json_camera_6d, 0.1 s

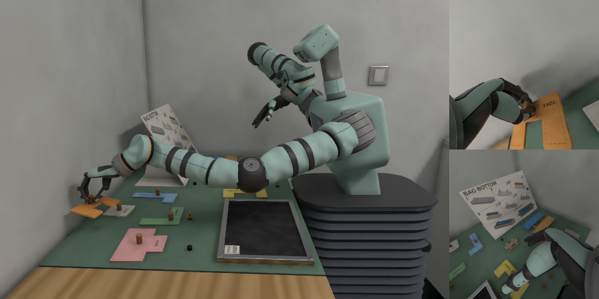R 127 -97 1094, -54 79 -28, -34 10 93, 81, tips 13 -10 103, 18 89 104, 3 90 105. L -361 132 859, -33 92 19, 93 29 23, 7, tips 13 -31 104, 20 -51 105, 6 -49 105. Base. Camera 433, 0 -97 -25
{"right": {"position": [0.127, -0.097, 1.094], "rotation": [-0.769, -0.600, -0.220, -0.343, 0.096, 0.934], "gripper": 0.081, "thumb": [0.013, -0.010, 0.103], "index": [0.018, 0.089, 0.104], "middle": [0.003, 0.090, 0.105]}, "left": {"position": [-0.361, 0.132, 0.859], "rotation": [-0.162, -0.252, 0.954, 0.928, 0.289, 0.234], "gripper": 0.007, "thumb": [0.013, -0.031, 0.104], "index": [0.020, -0.051, 0.105], "middle": [0.006, -0.049, 0.105]}, "base": [0.000, 0.000, 0.000]}

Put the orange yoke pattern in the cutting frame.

{"right": {"position": [0.127, -0.098, 1.094], "rotation": [-0.769, -0.601, -0.219, -0.343, 0.098, 0.934], "gripper": 0.081, "thumb": [0.013, -0.010, 0.103], "index": [0.018, 0.089, 0.104], "middle": [0.003, 0.090, 0.105]}, "left": {"position": [-0.346, 0.131, 0.863], "rotation": [-0.119, -0.254, 0.960, 0.935, 0.298, 0.195], "gripper": 0.000, "thumb": [0.014, -0.041, 0.101], "index": [0.019, -0.046, 0.103], "middle": [0.005, -0.046, 0.104]}, "base": [0.000, 0.000, 0.000]}
